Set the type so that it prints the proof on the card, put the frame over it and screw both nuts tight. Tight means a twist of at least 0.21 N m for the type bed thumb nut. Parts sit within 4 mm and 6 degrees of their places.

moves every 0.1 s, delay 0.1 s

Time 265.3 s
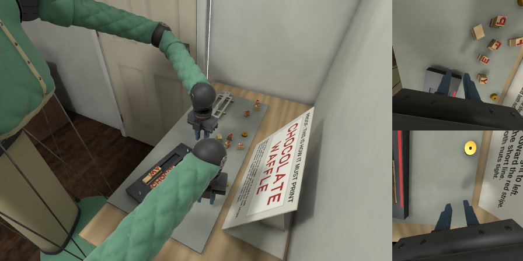C543 R512659342499600500599501483028e434596242 L511660409500600500583500445028e455591522

R530498557500497499500 L543498551500496499500
R530498557 L543498550500496499500
R531498559500498499500 L544498551501496500500
R531499557500497500500 L543499550501496500500
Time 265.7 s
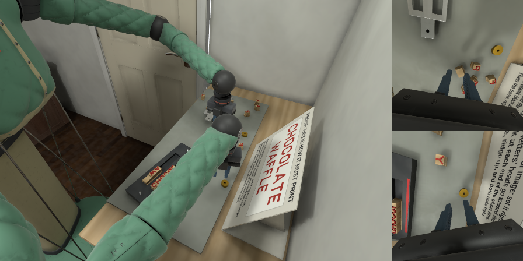C543 R524659363500600500599500487028e451599265 L528659428500600499586500449028e452586530

R531498557 L544498550500496499500e506492498
R531497557500498499500 L545497550500496499500
R530498555500498499500 L544497549500496499500
R527500548501498499500 L542498547501497499500
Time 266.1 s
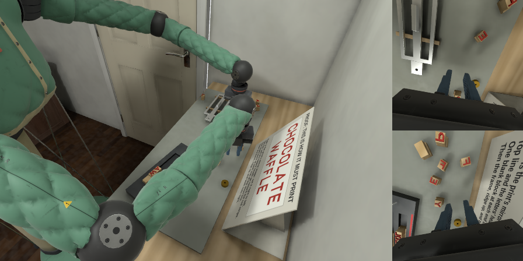C543 R540659392499600499600501490028e464598291 L550660454500600499589500455028e452582532

R522503542501498499500 L543498548501497499500
R514504526 L543497547500496499500
R507505512 L543497548500496499500e522496473
R502503501 L539499543501496499500
